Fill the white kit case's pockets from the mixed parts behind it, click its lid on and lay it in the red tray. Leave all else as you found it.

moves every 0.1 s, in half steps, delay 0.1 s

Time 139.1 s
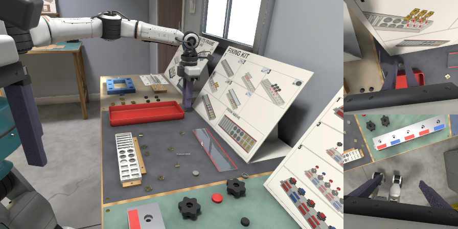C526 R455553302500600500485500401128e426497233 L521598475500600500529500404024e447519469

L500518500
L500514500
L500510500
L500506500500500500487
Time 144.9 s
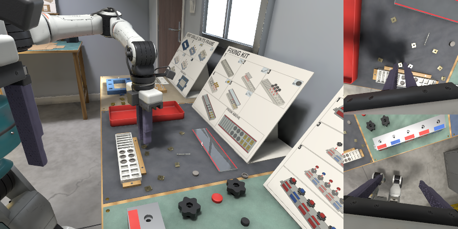C526 R455553302500600500485500401128e426496233 L485597405500600500562500422019e447516469

hold
hold
L500510500500498500500
L500520500
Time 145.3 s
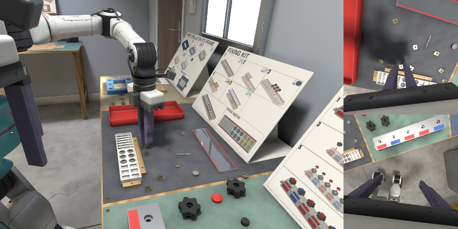C526 R455553302500600500485500401128e427496233 L486598405500600500562500422019e447516469

L500520500
L499514498
L499510498
L500508500
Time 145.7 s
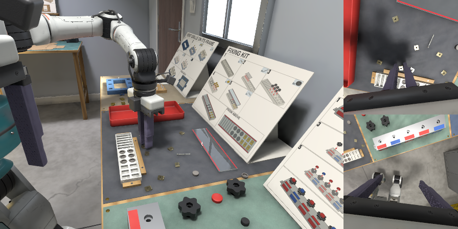C526 R455553302500600500485500401128e427496233 L485602405500600500563500422019e448518468

hold
hold
L500500500500500500489
hold
hold
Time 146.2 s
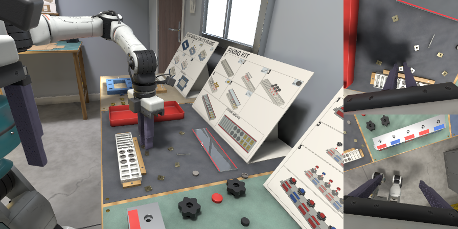C526 R455553302500600500485500401128e427496233 L486602405500600500563500422013e448518468

hold
L500498500
L500486500
L500474496500500500495
L496468472500508500500e517482483
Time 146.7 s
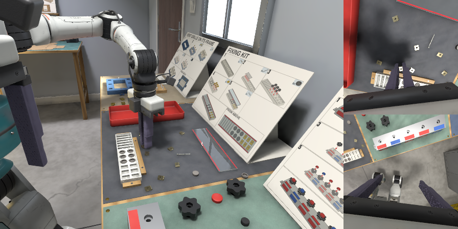C526 R455553302500600500485500401128e427496233 L486600405500600500563500422012e448517469

L491468443500516500500
L488474417502524499500
L483482398500530500500
L482494389498532501500
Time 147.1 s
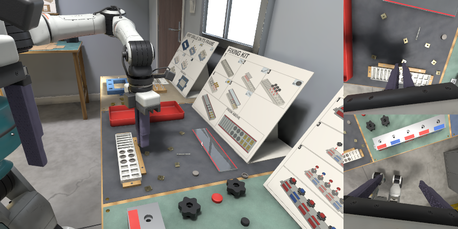C526 R455553302500600500485500401128e427496233 L483594391501600501551500414012e458514458

L483506393498530501500e558496416
L485516409498526501500
L488522430498520501500
L494516462497510499500
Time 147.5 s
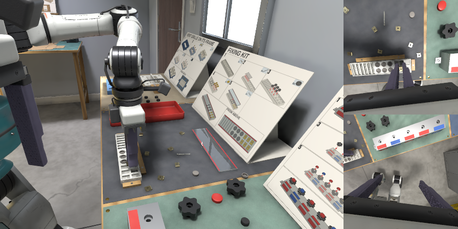C526 R455553302500600500485500401128e427496233 L479596370500600501532501405012e468515441

L499506487499504498500
hold
hold
hold
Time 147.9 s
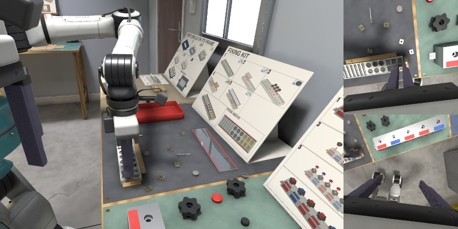C526 R455553302500600500485500401128e427496233 L479598367500600500529500404012e469515440

hold
L500502500
L500506500
L501508502
L500506500500500500510
L500504500500500500508
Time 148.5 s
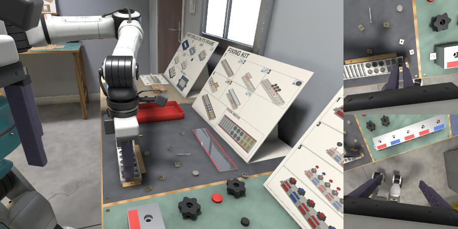C526 R455553302500600500485500401128e427496233 L479599367500600500529500404012e469516440

hold
hold
L500498500
L500486500
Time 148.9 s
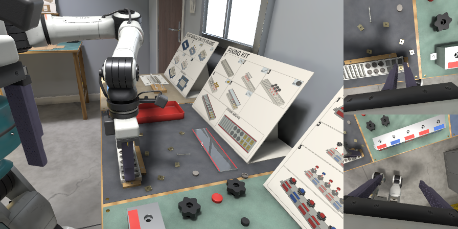C526 R455553302500600500485500401128e426496233 L479599367500600500529500404020e469516439

L503474501500502500500
L520470503500514500500
L543474505500528500500
L563488508500540500500
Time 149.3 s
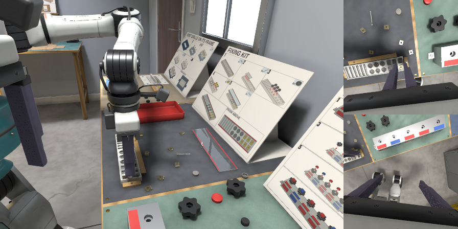C526 R455553302500600500485500401128e426496233 L481594367501600500524500403020e469514440

L572504509500546500500
L566520509500542500500
L552528508500536500500
L529520504500522500500
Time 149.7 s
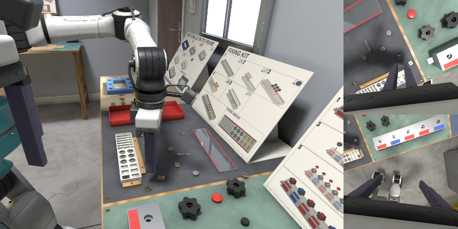C526 R455553302500600500485500401128e427496233 L496596369500600500490500400020e470516438

L509508501
hold
L500500500
L502502499
